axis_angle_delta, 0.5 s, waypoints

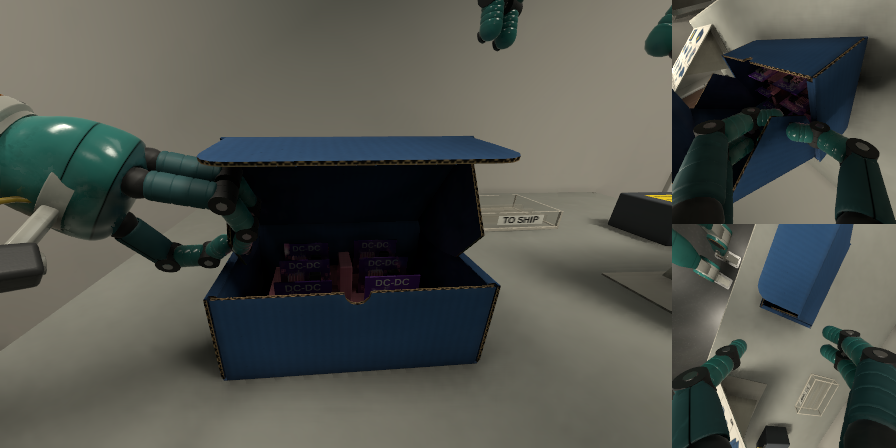R 412 -158 1128, 14 23 -96, 83 50 24, 83, tips 0 -51 145, 12 50 147, -12 49 147. L 411 82 966, 37 -73 -57, 24 67 -70, 3, tips 0 11 126, 12 -9 133, -12 -10 132. Base. Head 0 22. Camera 200 0 1069, 93 0 -37, 0 -100 0

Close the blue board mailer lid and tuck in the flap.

right position: 0.4 6.4 -0.3; rotation: -0.18 0.60 -0.78 31.6; gripper: 8.4; thumb: 0.0 0.0 0.0; index: 0.0 0.0 0.0; middle: 0.0 0.0 0.0
left position: 0.0 -0.1 -0.2; rotation: -0.30 0.36 -0.88 0.7; gripper: 0.0; thumb: 0.0 -0.4 0.3; index: 0.0 1.4 -1.4; middle: 0.0 1.4 -1.0
